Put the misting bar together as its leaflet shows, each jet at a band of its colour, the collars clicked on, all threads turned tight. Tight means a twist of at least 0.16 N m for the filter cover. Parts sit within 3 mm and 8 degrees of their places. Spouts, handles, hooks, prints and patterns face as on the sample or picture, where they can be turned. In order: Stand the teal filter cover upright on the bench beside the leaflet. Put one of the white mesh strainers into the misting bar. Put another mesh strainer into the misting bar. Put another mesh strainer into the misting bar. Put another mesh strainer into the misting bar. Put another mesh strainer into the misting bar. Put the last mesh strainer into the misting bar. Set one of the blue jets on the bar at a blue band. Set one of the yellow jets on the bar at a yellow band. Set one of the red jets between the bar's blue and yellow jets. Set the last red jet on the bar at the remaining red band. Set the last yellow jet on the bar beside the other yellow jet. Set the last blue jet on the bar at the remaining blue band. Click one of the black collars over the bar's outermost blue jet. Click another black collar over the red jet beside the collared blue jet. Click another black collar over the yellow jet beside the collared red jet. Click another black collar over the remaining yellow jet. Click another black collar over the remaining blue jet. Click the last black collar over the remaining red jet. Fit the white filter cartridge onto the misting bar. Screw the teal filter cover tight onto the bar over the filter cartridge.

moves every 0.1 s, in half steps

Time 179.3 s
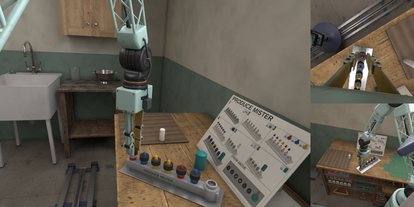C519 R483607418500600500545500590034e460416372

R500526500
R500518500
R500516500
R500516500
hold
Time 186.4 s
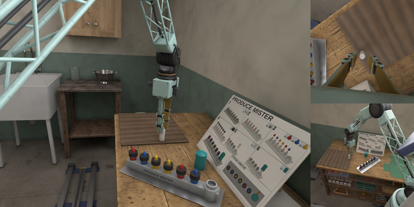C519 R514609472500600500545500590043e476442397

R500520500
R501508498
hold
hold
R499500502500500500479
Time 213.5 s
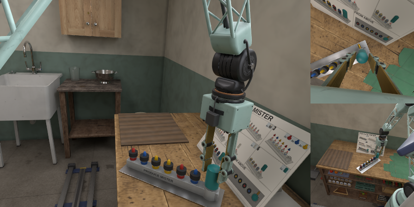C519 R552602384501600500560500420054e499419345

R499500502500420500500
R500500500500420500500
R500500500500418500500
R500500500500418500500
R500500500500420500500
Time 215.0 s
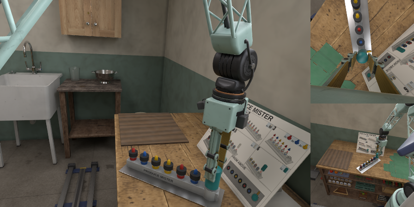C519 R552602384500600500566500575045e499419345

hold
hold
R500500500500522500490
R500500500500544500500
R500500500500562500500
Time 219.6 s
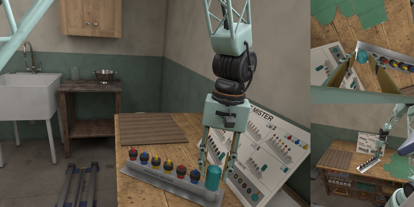C519 R552602384500600500403500524054e499420346

R500500500500418500500
R500500500500418500500
R500500500500420500500
R500500500500420500500
R502500501499418502500
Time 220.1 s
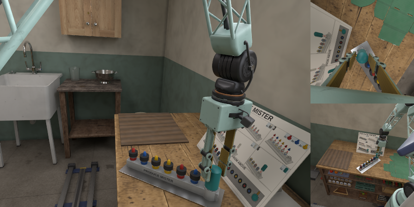C519 R552602384500600500413500451054e499420346

R500500500499418502500
R500500500500420500500
R500500500500420500500
R500500500500420500500
R500500500500420500500
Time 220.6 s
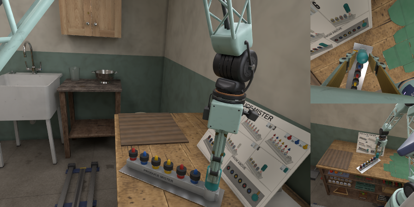C519 R553602384500600500470500404054e499420346

R498500499500418500500
R500500500500418500500
R500500500500420500500
R500500500500420500500
R500500500500418500500
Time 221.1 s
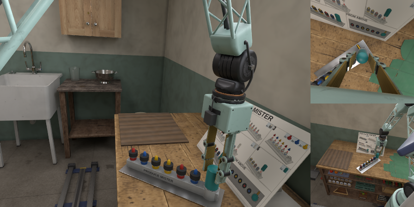C519 R552602384500600500544500410054e499420346

R500500500500418500500
R500500500500420500500
R500500500500420500500
R500500500500420500500
R500500500500418500500
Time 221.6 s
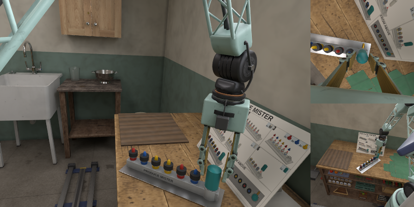C519 R552602384500600500594500465054e499420346

R501500498500418500500
R500500500500420500500
R500498500500420500500
R500500500500420500500
R500502500500420500500
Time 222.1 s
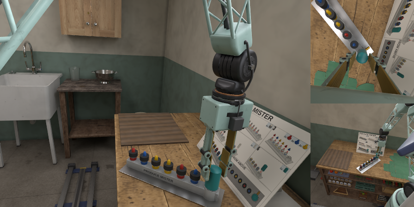C519 R552602384500600500592500539054e499420346

R500500500500430500500
R500500500500444500482
R500500500500466500500
R500500500
hold
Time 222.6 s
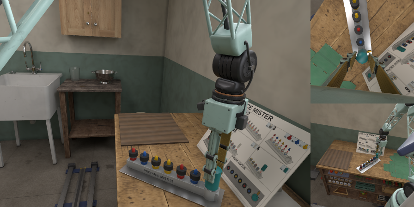C519 R552602384500600500568500574045e499420346

hold
hold
hold
R500500500500522500500
R500500500500544500500
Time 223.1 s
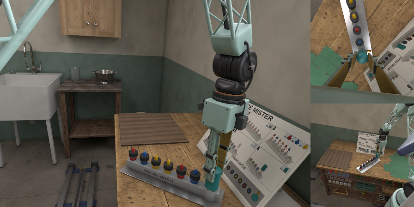C519 R552602384500600500575500566044e499420346

R500500500500564500500
R500500500500576500500
R500500500500582500500
R500500500500584500500
R500500500500584500500
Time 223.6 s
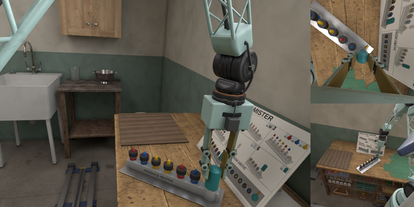C519 R552602384500600500600500500044e499420346

R500500500500584500500
R500500500500584500500
R500500500500584500500
R500500500500584500500
R500500500498582499500
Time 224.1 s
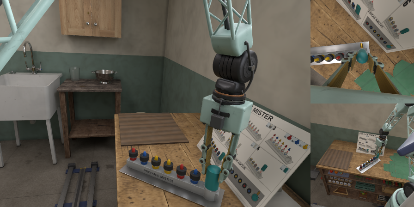C519 R552603384500600500571500429044e499420346

R500500500498582499500
R500500500500584500500
R500500500498584499500
R500500500498584499500
R500500500500584500500
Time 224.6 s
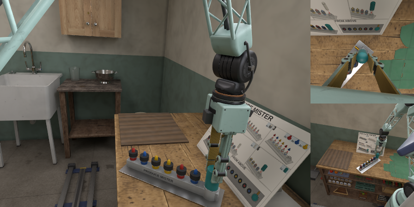C519 R552603384500600500501500400044e499420346

R500500500500582500500
R500500500498582499500
R500498500500584500500
R500498500500584500500
R500498500500584500500
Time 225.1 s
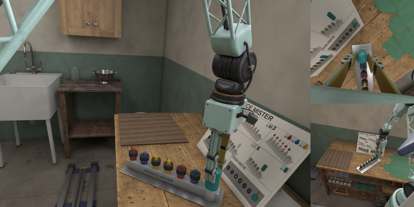C519 R552603384500600500431500428044e499420346

R500498500500584500500
R500498500500584500500
R500498500500584500500
R500498500500584500500
R500498500500586500500
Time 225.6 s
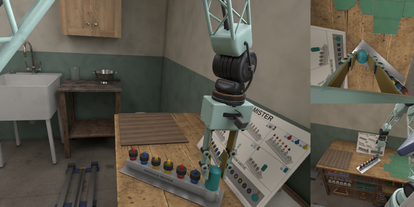C519 R552603384500600500400500495045e499420346

R500500500500588500500
R500500500500578500500
R500500500500566500500
R500500500500546500500
hold
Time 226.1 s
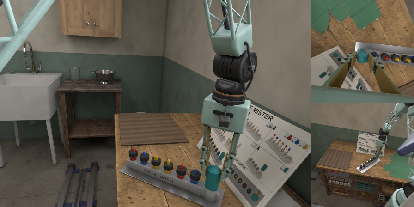C519 R552603384500600500413500549045e499420346

hold
R500500500500506500500
R500500500500524500500
R500500500500542500500
R501500503500534500500
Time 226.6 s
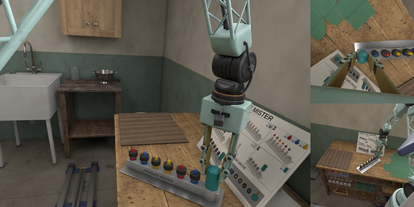C519 R552603384500600500423500563045e499420346

R502500501
hold
hold
R500500500500506500514
hold
hold
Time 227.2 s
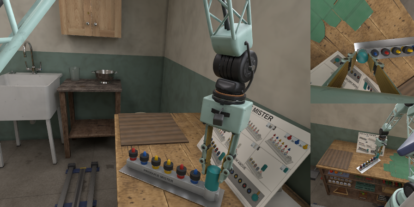C519 R552603384500600499424500565048e500420346

hold
hold
hold
R500494500
R500486500
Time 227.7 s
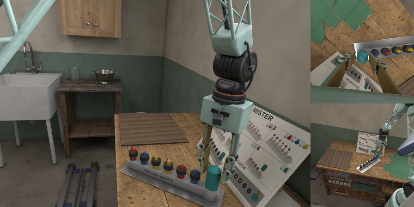C519 R552602384500600499426500567059e499420346

R500468500
R500446500
R500430500
R500426500
R500432500
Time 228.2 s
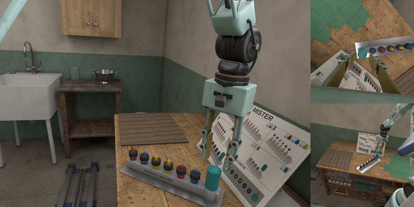C519 R552588384500600500426500567059e491413340

R500442500
R500460500
R502474501
R500486500
hold
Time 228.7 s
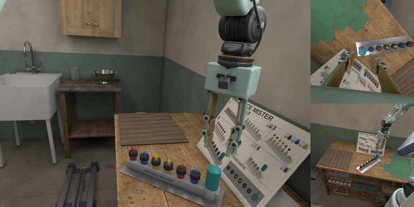C519 R552578384500600500426500567059e485409336

hold
hold
hold
hold
hold
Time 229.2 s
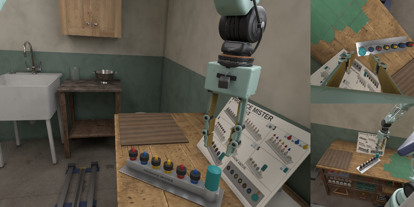C519 R552578384500600499426500567059e485409336

hold
hold
hold
hold
hold
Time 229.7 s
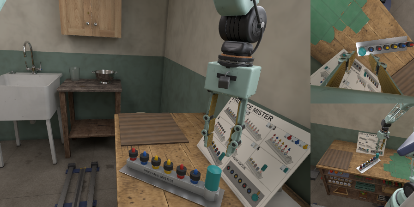C519 R552578384500600499426500567059e486409336

done
